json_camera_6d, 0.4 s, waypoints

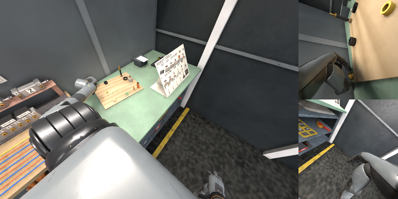R 307 453 546, 0 61 79, 64 -61 47, 96, tips 17 -13 122, 29 106 123, 6 107 125, -18 107 121. L -525 -135 919, -52 22 83, -40 79 -46, 20, tips 17 -21 123, 26 -72 125, 6 -44 75, -13 -41 67. Base. Head 40 52. Camera 1459, 0 -62 -78
{"right": {"position": [0.307, 0.453, 0.546], "rotation": [-0.766, -0.508, 0.393, 0.643, -0.605, 0.470], "gripper": 0.096, "thumb": [0.017, -0.013, 0.122], "index": [0.029, 0.106, 0.123], "middle": [0.006, 0.107, 0.125], "ring": [-0.018, 0.107, 0.121]}, "left": {"position": [-0.525, -0.135, 0.919], "rotation": [0.757, 0.568, 0.321, -0.397, 0.792, -0.464], "gripper": 0.020, "thumb": [0.017, -0.021, 0.123], "index": [0.026, -0.072, 0.125], "middle": [0.006, -0.044, 0.075], "ring": [-0.013, -0.041, 0.067]}, "base": [0.000, 0.000, 0.000], "head": [0.698, 0.900]}

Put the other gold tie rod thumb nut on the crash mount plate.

{"right": {"position": [0.307, 0.453, 0.546], "rotation": [-0.766, -0.508, 0.393, 0.643, -0.605, 0.470], "gripper": 0.096, "thumb": [0.017, -0.013, 0.122], "index": [0.029, 0.106, 0.124], "middle": [0.006, 0.107, 0.125], "ring": [-0.018, 0.107, 0.121]}, "left": {"position": [-0.526, -0.134, 0.922], "rotation": [0.758, 0.568, 0.321, -0.397, 0.792, -0.465], "gripper": 0.020, "thumb": [0.017, -0.021, 0.123], "index": [0.026, -0.071, 0.125], "middle": [0.006, -0.044, 0.075], "ring": [-0.013, -0.041, 0.067]}, "base": [0.000, 0.000, 0.000], "head": [0.697, 0.900]}
